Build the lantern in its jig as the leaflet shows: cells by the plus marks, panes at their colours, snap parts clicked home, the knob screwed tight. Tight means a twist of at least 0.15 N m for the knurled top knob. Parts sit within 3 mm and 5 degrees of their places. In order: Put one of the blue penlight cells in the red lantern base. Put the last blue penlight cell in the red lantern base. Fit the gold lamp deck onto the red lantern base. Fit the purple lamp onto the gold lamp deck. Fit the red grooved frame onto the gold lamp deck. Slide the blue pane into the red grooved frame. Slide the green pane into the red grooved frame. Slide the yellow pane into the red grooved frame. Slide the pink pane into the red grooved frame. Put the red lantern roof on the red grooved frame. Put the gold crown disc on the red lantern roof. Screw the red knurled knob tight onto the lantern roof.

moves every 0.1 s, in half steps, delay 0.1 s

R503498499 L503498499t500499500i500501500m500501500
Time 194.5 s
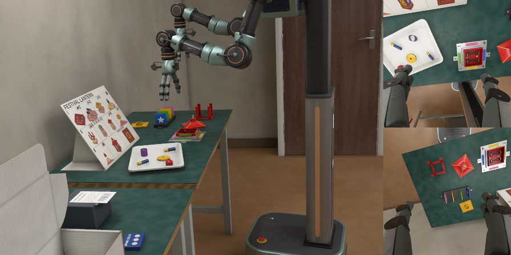C515 R485555827500600500463500407126t500425646i512574647m488574647e557523807 L473582718500600500537500593126t500575645i512426647m488426647e544544688

L501508496500496500500t500491500i500509500m500509500
L499522487500488500500t500488500i500512500m500512500
L497546476500476500500t500489500i500511500m500511500
L493570464500466500500t500492500i500511500m500511500
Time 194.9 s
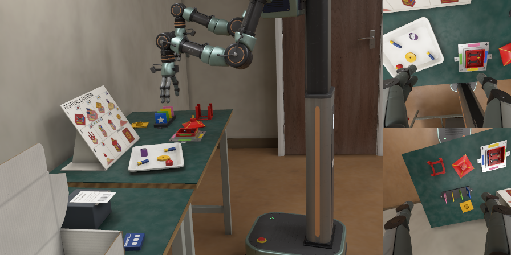C515 R485555827500600500463500407126t500425646i512574647m488574647e557523806 L472585716500600500532500595112t500565646i512436647m488436647e544544686

L490588454499458502500t500493500i500511500m500511500
L489598449499452502500t500494500i500511500m500511500
L489602449502450501500t500494500i500511500m500511500
R503498502 L490598452501452503500t500493500i500511500m500511500
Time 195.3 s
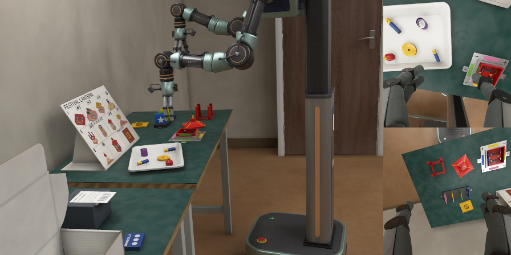C515 R485555827500600500463500407126t500425646i512574647m488574647e557523806 L470606706501600500499500600091t500557646i512448647m488448647e545543681

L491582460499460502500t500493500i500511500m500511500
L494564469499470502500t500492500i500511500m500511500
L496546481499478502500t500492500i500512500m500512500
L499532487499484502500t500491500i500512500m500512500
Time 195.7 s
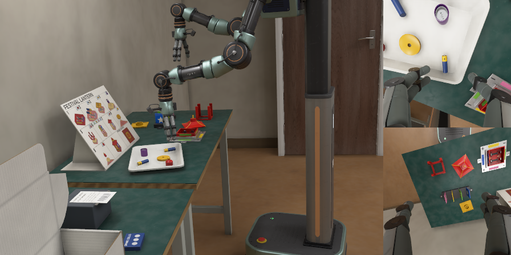C515 R485555827500600500463500407126t500425646i512574647m488574647e557523807 L467623698501600500472500596070t500549646i512461647m488461647e543542681

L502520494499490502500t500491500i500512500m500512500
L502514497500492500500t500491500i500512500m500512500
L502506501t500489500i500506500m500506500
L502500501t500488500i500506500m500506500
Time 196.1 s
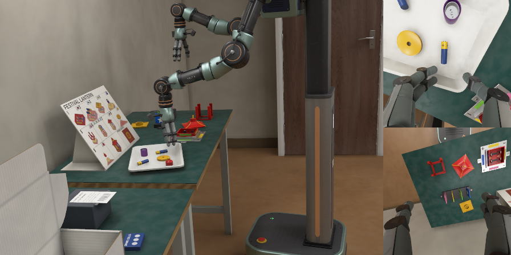C515 R485555827500600500463500407126t500425646i512574647m488574647e557523807 L467628696501600500465500594046t500538646i512475647m488475647e541541682

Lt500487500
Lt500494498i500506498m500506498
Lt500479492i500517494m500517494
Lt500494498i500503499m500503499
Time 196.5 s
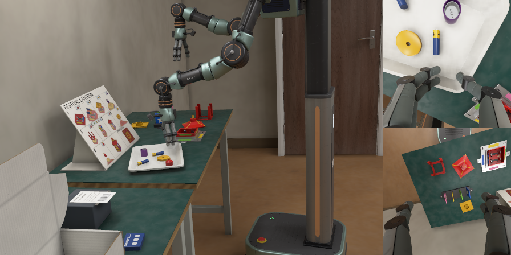C515 R485555827500600500463500407126t500425646i512574647m488574647e557523807 L467628696500600500465500594027t500525645i512481646m488481646e540541682

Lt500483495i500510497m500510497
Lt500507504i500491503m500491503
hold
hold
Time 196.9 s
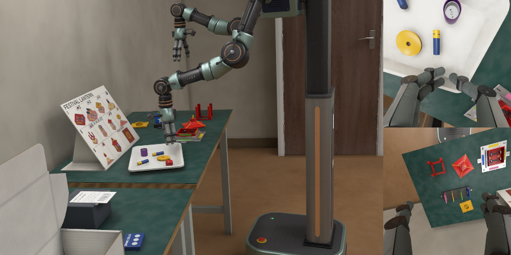C515 R485555827500600500463500407126t500425646i512574647m488574647e557523807 L467628696500600500465500594012t500515643i512486645m488486645e540541682

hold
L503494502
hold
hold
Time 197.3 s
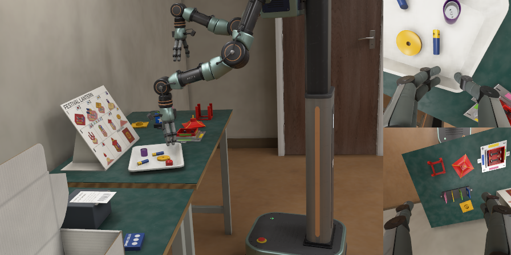C515 R485555827500600500463500407126t500425646i512574647m488574647e557523807 L467628696500600500465500594025t500522646i512480646m488480646e541541682

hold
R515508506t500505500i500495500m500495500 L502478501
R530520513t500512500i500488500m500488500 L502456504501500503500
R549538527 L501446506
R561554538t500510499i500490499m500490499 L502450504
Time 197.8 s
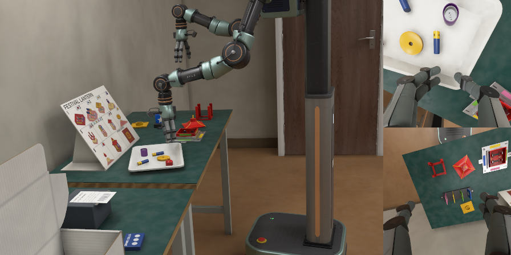C515 R487557828500600500463500407121t500430646i512568647m488568647e559525807 L467623697500600500465500594025t500522646i512480646m488480646e542542680

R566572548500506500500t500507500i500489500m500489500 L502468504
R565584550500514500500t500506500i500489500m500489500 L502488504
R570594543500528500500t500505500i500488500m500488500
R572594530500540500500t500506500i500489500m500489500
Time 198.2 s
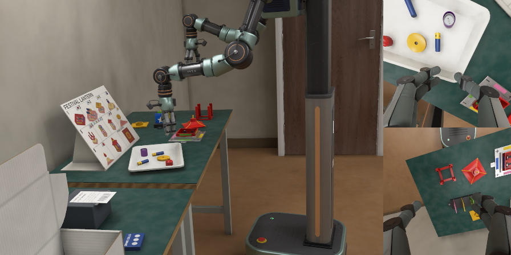C515 R500572837500600500458500409096t500441646i512554647m488554647e572536811 L467617697499600500465500594025t500522646i512480646m488480646e543542678

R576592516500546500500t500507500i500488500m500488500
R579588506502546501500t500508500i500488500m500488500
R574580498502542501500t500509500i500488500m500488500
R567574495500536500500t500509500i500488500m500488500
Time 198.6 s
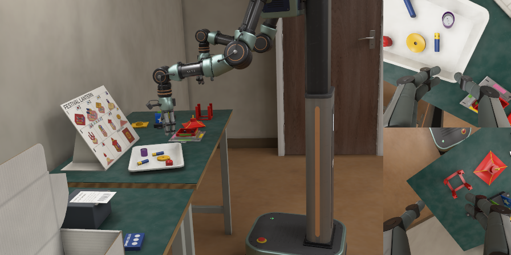C515 R516592841500600500432500427074t500449646i512541647m488541647e589544812 L467617697499600500465500594025t500522646i512480646m488480646e543542678

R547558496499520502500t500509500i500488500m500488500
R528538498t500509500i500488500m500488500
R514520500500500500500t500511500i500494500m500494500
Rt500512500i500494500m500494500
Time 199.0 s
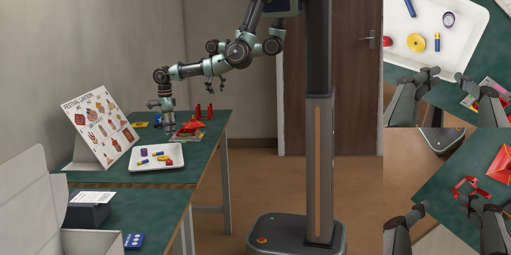C515 R526605840499600500421500439050t500460646i512527647m488527647e601548811 L467617697499600500465500594025t500522646i512480646m488480646e543542679

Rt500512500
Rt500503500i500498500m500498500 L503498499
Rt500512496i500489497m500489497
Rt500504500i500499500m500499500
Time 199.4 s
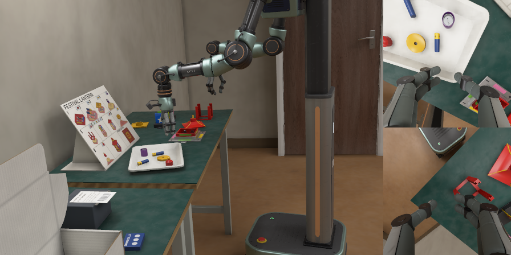C515 R527606840500600500421500439032t500472646i512521647m488521647e601548811 L467617697499600500465500594025t500522646i512480646m488480646e543542679

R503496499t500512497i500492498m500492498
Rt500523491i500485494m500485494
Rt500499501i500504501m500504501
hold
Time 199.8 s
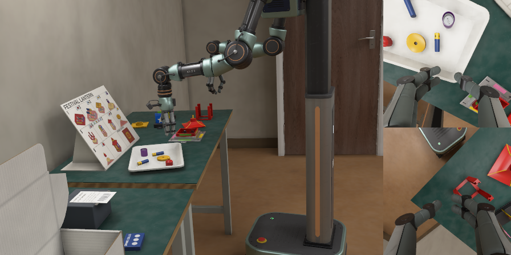C515 R527605840500600500421500439010t500485642i512513644m488513644e601548811 L467617697499600500465500594025t500522646i512480646m488480646e543542678

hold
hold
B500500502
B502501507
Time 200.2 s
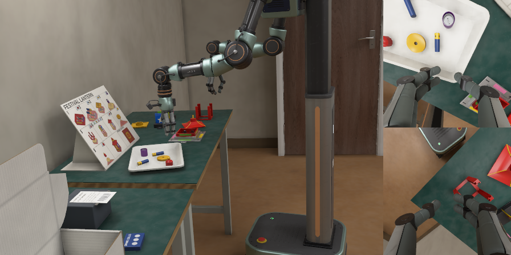C515 R527605840500600500421500439025t500478645i512520647m488520647e601548811 L467617697499600500465500594025t500522646i512480646m488480646e543542678

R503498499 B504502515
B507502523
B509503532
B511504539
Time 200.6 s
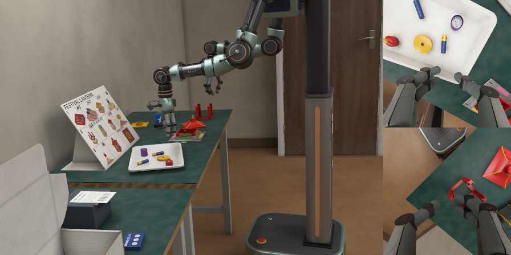C515 R522605837500600500423500436026t500478645i512521647m488521647e597548810 L467617692499600500461500592025t500522646i512480646m488480646e544542676

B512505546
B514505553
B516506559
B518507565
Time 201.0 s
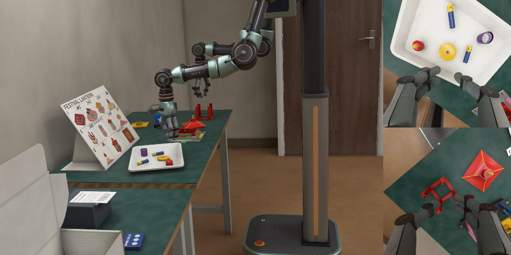C515 R505605824500600500433500426026t500478645i512521647m488521647e583548808 L470617673499600500449500586025t500522646i512480646m488480646e548542668

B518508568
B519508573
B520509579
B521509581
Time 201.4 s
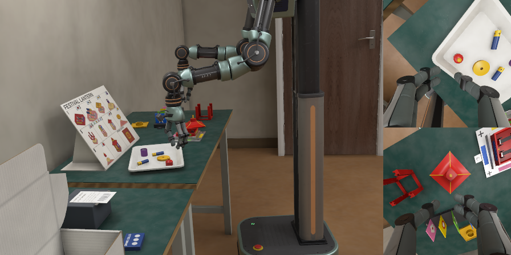C515 R482606801500600500449500414026t500478645i512521647m488521647e562548800 L479617646499600500433500574025t500522646i512480646m488480646e557542656

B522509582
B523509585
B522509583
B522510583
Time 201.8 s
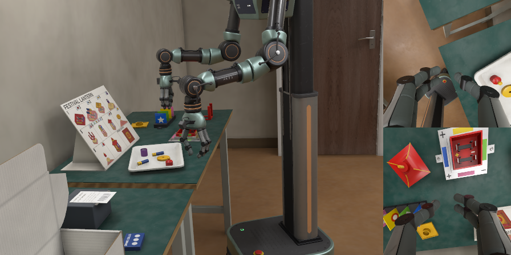C515 R463605767500600500472500404026t500478645i512521647m488521647e540548786 L498617616499600500417500555025t500522646i512480646m488480646e571542645

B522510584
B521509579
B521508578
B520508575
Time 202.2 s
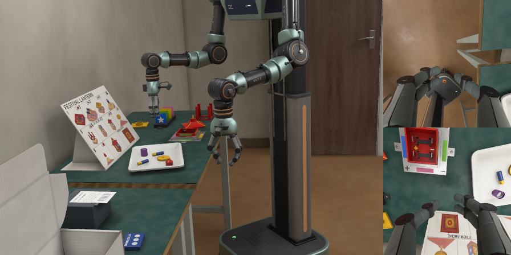C515 R452605729500600500496500400026t500478645i512521647m488521647e522548767 L523617591500600500406500533025t500522646i512480646m488480646e586542638

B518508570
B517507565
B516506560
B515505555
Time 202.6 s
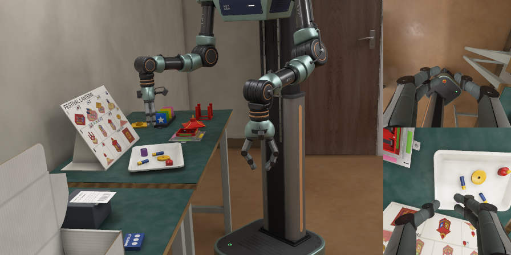C515 R450605695500600500517500402026t500478645i512521647m488521647e511548747 L549617576500600500401500512025t500522646i512480646m488480646e601542635

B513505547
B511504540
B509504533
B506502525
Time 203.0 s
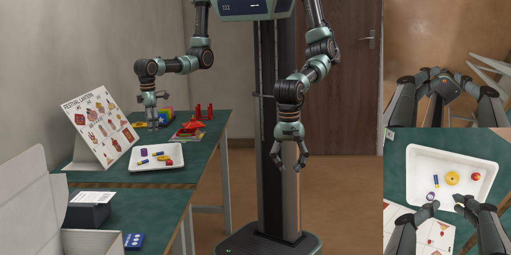C515 R453605672500600500532500405026t500478645i512521647m488521647e505548732 L569617568500600500400500497025t500522646i512480646m488480646e611542634

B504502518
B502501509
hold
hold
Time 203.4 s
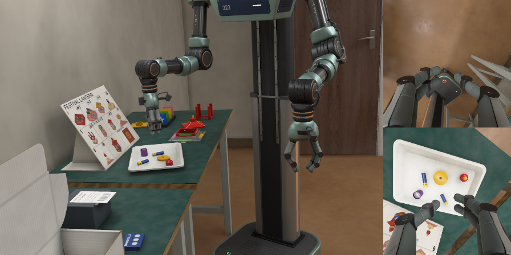C515 R456605663500600500537500407026t500478645i512521647m488521647e504548727 L577617566500600500400500492025t500522646i512480646m488480646e616542635

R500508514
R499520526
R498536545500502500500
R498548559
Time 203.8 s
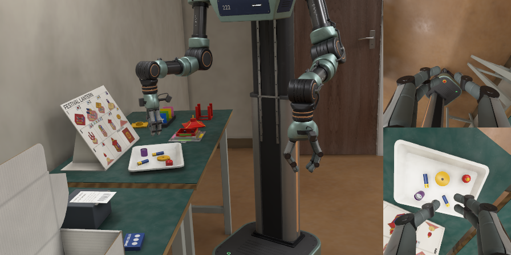C515 R456608666500600500537500407026t500478645i512521647m488521647e504548729 L576617567500600499400500492025t500522646i512480646m488480646e615542635

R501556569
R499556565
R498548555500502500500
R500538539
